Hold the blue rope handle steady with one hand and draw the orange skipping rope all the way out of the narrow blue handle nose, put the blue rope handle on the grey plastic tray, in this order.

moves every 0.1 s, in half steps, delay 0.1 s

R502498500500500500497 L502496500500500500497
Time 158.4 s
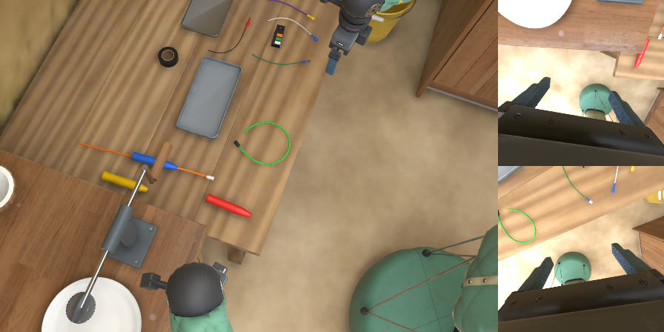C571 R564770411500600500551500586110e679732460 L484753262500600500551500586110e522715143

R491500497 L503496508
R474504492498498500494 L503498520500498502490
R451510486498496502500 L505498540501498504500
R430514481496496503493 L503498556503496506491
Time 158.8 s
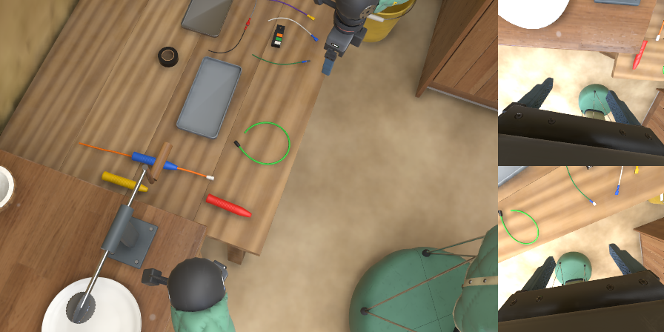C571 R560771410500600499550501587101e676732460 L485753265499600500550500587100e521715144

R413518478496494503500 L505498570503496508500
R407520475496494503493 L507498578503494508493e464480567
R406518473496494503500 L507502582504494510500e465478571
R404518473496494503493 L508506584506494509491e466480575
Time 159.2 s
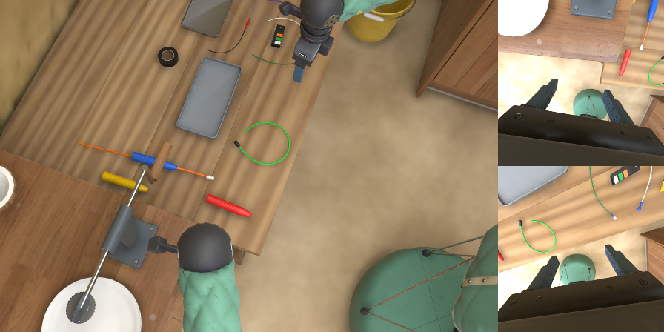C571 R540776405499600496546504589087e659734457 L485753281494600502547501588084e515711155

R404518473496494503500 L508512584506494509500
R404518473497494505494 L507518582504494510492
R404518473497494505500 L507524580504494510500
R404518473496494503493e405512455 L507528578506494509492
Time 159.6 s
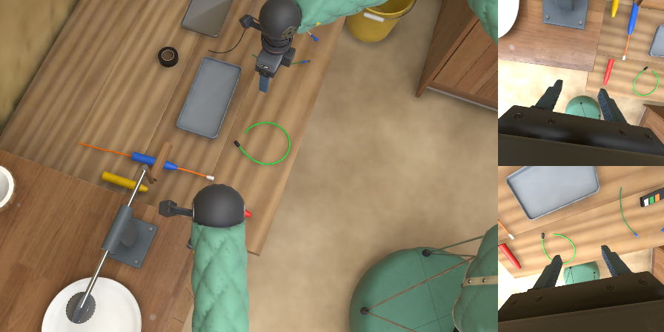C571 R521780400498600493543507590074e640737451 L486757297488599504543501590067e509708169

R402518473494494503500e407512450 L506534574506494509500e474502575
R402518473495494505493 L506538572506494509492e476502575
R407520475497494505500 L507540568506494509500
R404520473497494505493 L507548568504494510493
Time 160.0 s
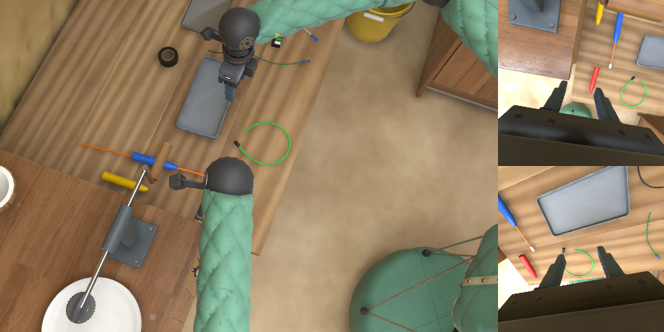C571 R500785395497599489538511592060e621738441 L486765313482598506539501592051e504707183

R405518475497494505500 L504552562504494510500
R403518475496494503493 L506554562504494510494
R402518473496494503500 L506556560504494510500e483520570
R406518473497494505490 L503554558506496509490e485522569
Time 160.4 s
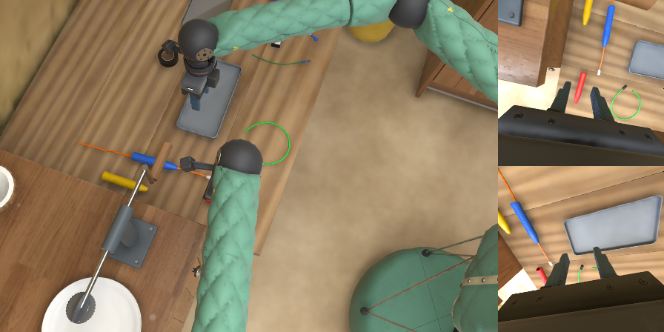C571 R475790388497599486533515593046e603741428 L487778329474596508533502594038e500711197

R410518472497494505500 L505554556505496507500e485532571
R414520470497496505500 L503556556503494508500e485536571
R425526466498496502500 L494554550503496508500e489536567
R434530458498496502500 L485552545503496508500e491534556
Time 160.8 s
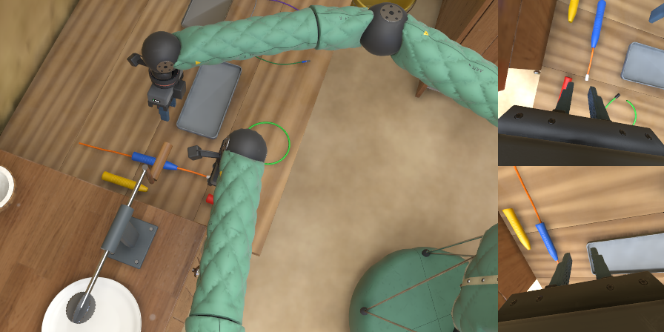C571 R456795382496598483529518594036e587743411 L487791341468594509530501596028e497715210

R445534450 L477550534e493534546
R457538446 L472546527
R470536450501500504500 L473536519502500502500
R483528460 L478526512
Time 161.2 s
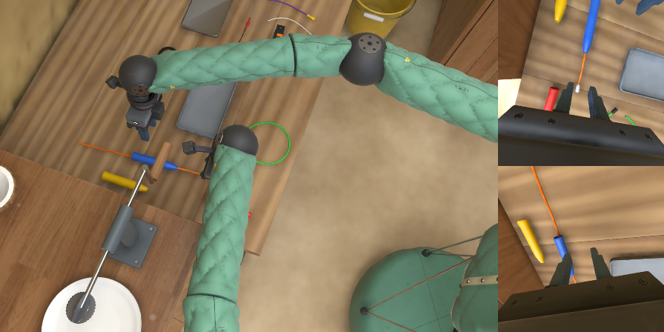C571 R444804371495598482528519594036e575747393 L481802348466594510528500596028e496720219

R494516479500500502500 L487512506500500502500
hold
R504496499
hold
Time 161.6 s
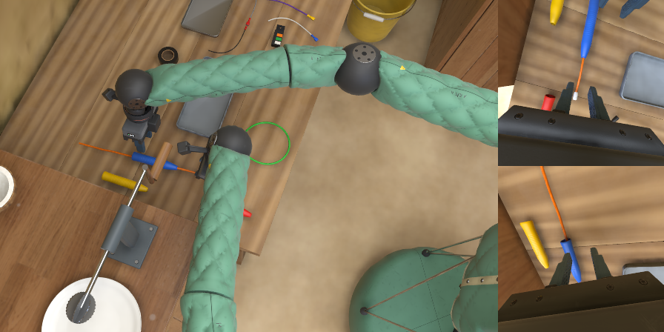C571 R442808367495598482527519594036e572749389 L479805349465593510528500596028e496723221

hold
hold
hold
R504496499 L504494501
hold
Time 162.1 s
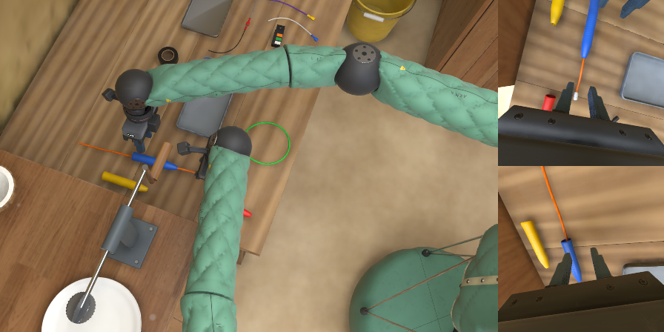C571 R442808367495598482527519594036e572749388 L478805349465593510528500596028e496723221

hold
hold
R502502486 L498510500
R497508470500498500500 L492526501
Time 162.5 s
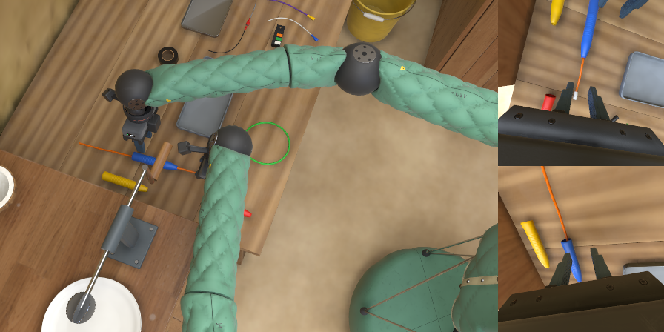C571 R442807367494598482527519594036e572749388 L479805349465593510528500596028e496722221

R496516464 L488536502500498500500e497528519
R497524470 L488534502e497526521
R501528480 L490532502e498524514
R502528489 L490528502
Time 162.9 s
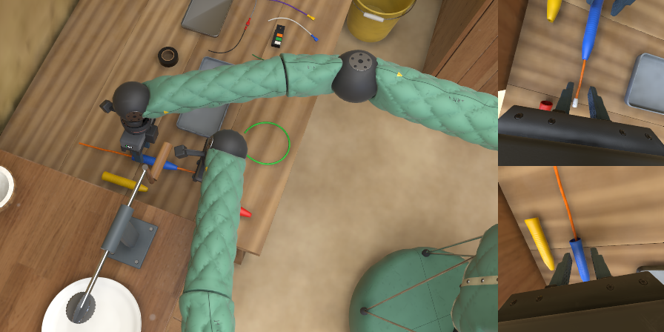C571 R440812360495598482527519595036e570751384 L476812349466593510527500596028e495726222

R504516497 L496514501
L500502500
hold
R504496499500500500464 L502496500500500500472
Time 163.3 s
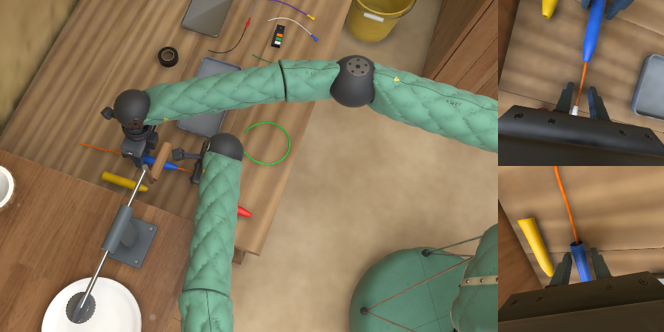C571 R440816359495598482527519595036e570753383 L474816350465593510527500596028e495728223

R504496499
hold
hold
hold
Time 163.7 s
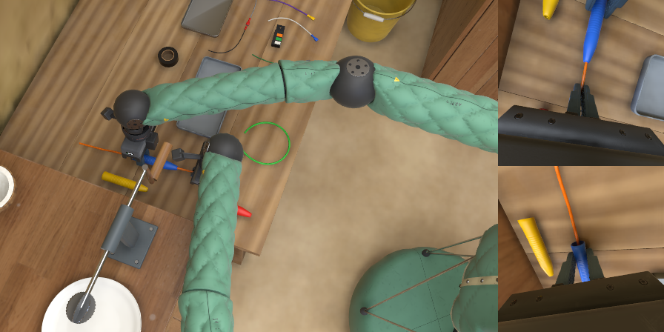C571 R440816359495598482527519595022e570753383 L474816349466593510527500596004e495728223

hold
hold
L519492495
L537488490
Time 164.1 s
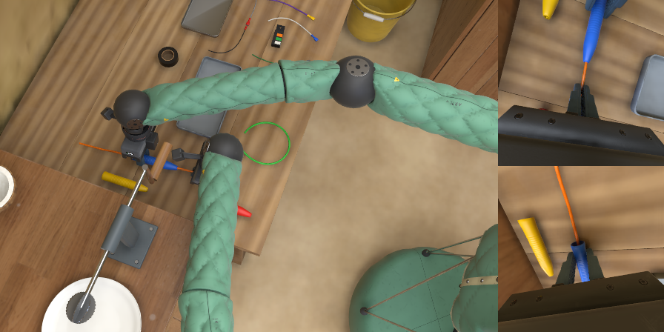C571 R440816359495598482527519595021e570753383 L474816349466593510527500596004e495728223

L553486487
L563486486e500500498
L572490482e500498498
L582494478e500502498
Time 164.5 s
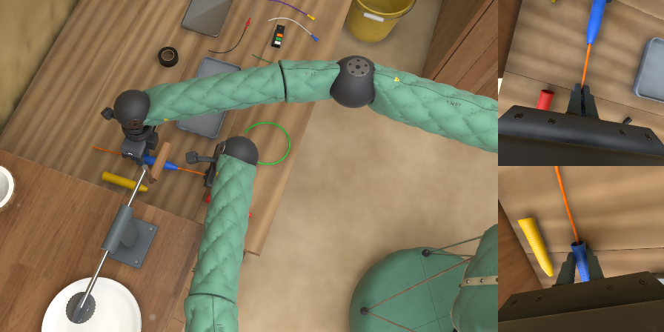C571 R440816359495598482527519595021e570753383 L482814347465593510527500596004e495727220

L589496475e500506498
L589494475e500504500
L593494475e498506500
L591496475e499506506
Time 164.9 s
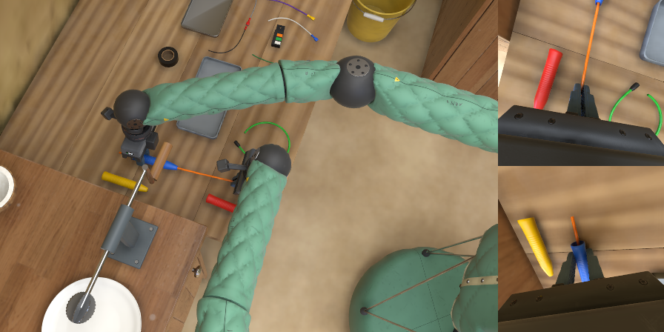C571 R440816359495598482527519595021e570753383 L502813341465593510527500596004e496725218

L593496475e500506510
L593496477e498508511
L591494477e499506516
L593496477e500506522
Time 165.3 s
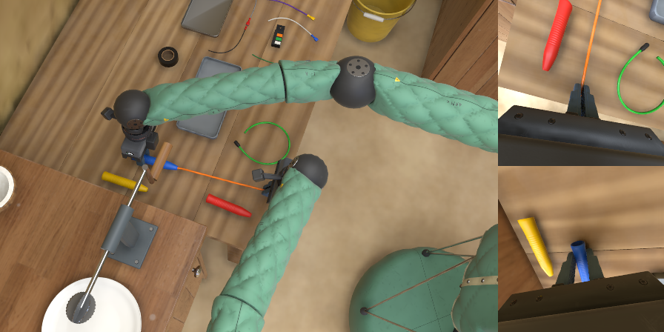C571 R440816359495598482527519595021e570753382 L522813336465593510527500596004e496725219

L591496475e500510522
L586494478e500508526
L568496483e500510522
L549496488e498512512
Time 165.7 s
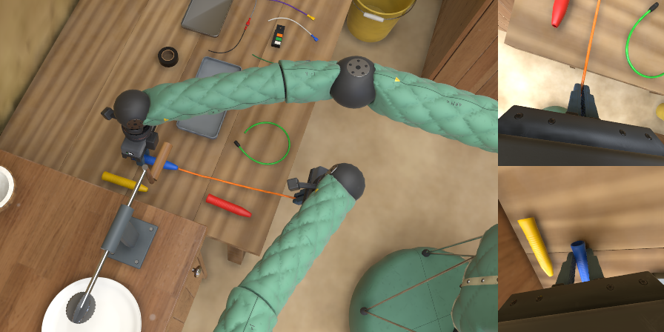C571 R440816359495598482527519595021e570753382 L541812330465593510527500596004e496725224

L525496494e499510504
Le500506502
L504498499
hold
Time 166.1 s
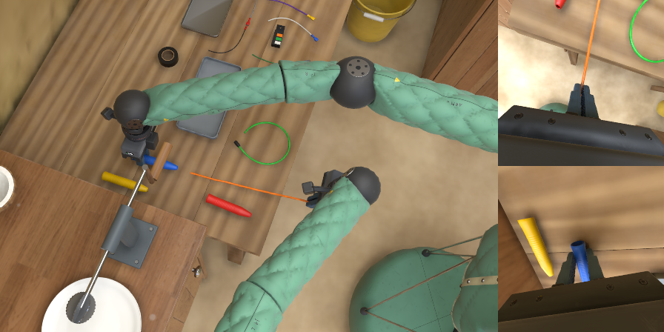C571 R440816359495598482527519595021e570753382 L547812329466593510527500596004e496725227

hold
hold
R508480511
R512466522500502500500
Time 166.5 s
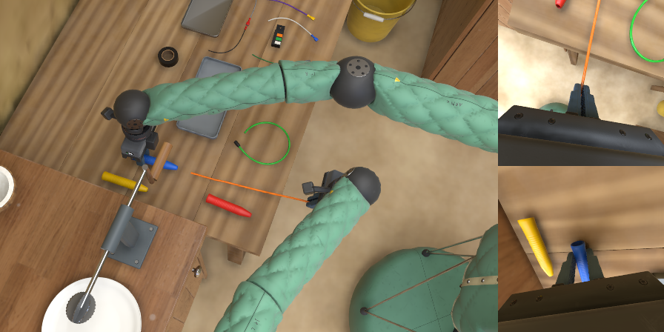C571 R440816359495598482527519595021e570753382 L548812329466593510527500596004e496725227

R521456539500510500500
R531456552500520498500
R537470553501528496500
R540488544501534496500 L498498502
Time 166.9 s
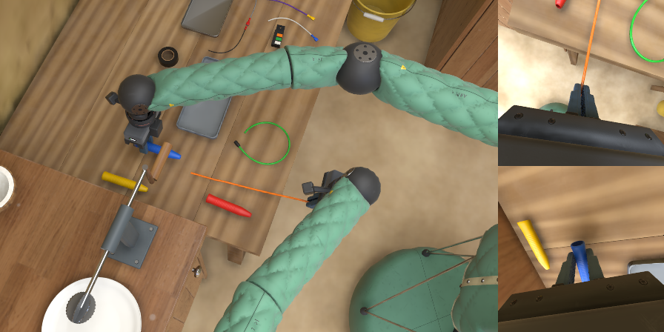C571 R444808367494598483534518592021e574749391 L548812329466593510527500596004e496725227

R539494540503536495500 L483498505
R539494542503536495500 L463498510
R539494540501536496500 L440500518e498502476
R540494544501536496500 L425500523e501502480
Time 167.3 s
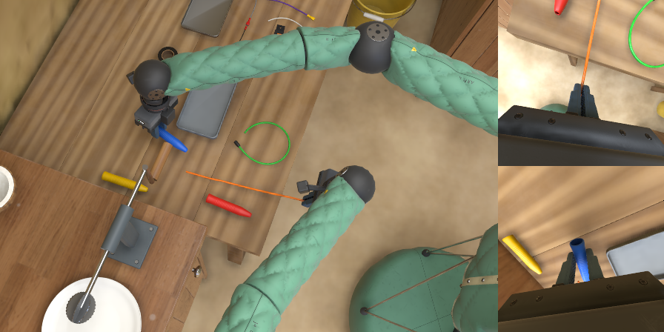C571 R452807376493599487558515580021e581748403 L543812330466593510527500596004e496725224

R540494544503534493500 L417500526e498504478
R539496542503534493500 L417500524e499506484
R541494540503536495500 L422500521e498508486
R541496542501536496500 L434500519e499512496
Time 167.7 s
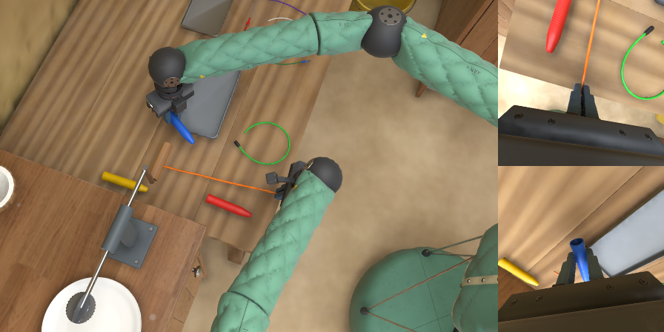C571 R459806384494599490575511565021e589747413 L528813334466594510527500596004e496724220

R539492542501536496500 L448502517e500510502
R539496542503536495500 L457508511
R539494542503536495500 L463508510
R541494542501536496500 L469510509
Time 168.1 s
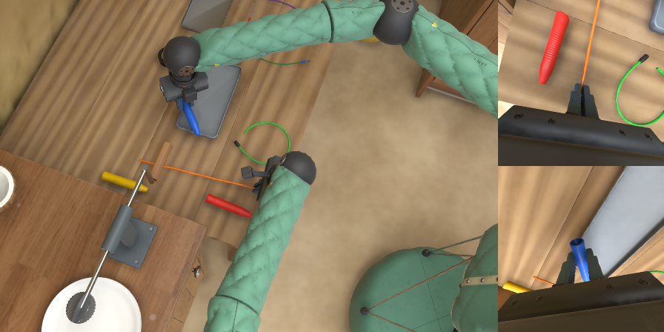C571 R468806394495600494592507539021e596747421 L513815338466593510527500596004e496726218

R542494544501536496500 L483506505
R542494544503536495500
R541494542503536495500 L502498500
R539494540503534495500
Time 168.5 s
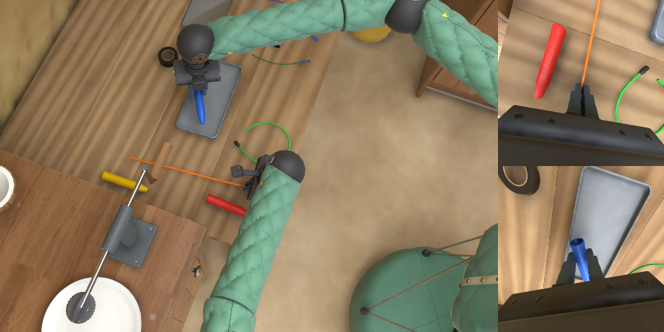C571 R475806402496600496599504516021e604746428 L508816340466593510527500596004e496727218

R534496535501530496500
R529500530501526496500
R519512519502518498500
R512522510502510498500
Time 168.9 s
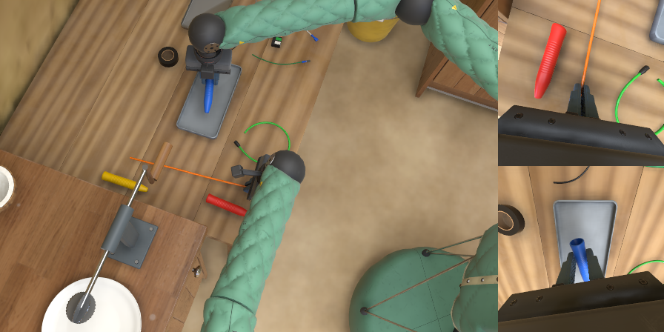C571 R484806411499600499599501489021e610745433 L508816340466593510527500596004e495727218

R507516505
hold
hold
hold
